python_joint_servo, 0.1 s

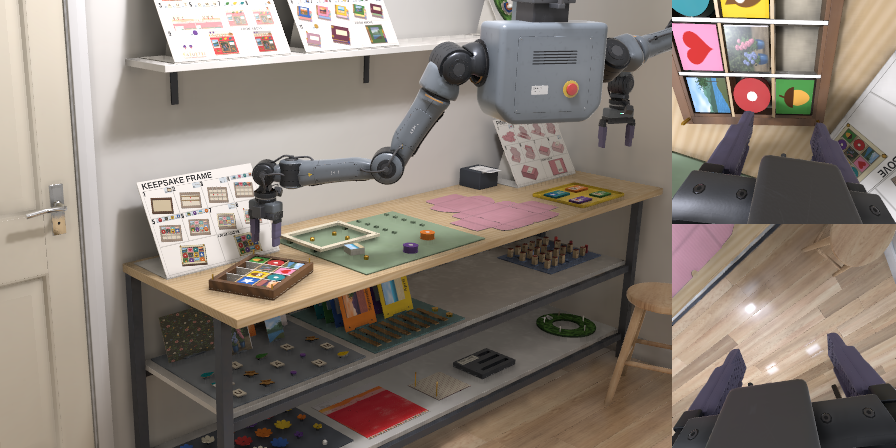R joints -36 106 16 102 -66 9 111, 389 -532 303, 0 0 -100, 0 -100 0, 94. L joints 10 22 64 65 0 -89 65, 253 733 91, 0 1 -100, 75 66 1, 66. Torso joints 669. Base. Camera -2294 1259 908, 92 -27 -28, -28 -96 1
right.servo_j([-0.628, 1.857, 0.271, 1.776, -1.157, 0.150, 1.935])
right.gripper.move(0.094)
left.servo_j([0.179, 0.388, 1.119, 1.131, 0.003, -1.547, 1.136])
left.gripper.move(0.066)
torso.move(0.669)
base.move(0.000, 0.000, 0.000)

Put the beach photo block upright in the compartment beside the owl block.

right.servo_j([-0.627, 1.856, 0.270, 1.776, -1.158, 0.150, 1.934])
left.servo_j([0.142, 0.293, 1.102, 1.276, -0.098, -1.595, 1.008])
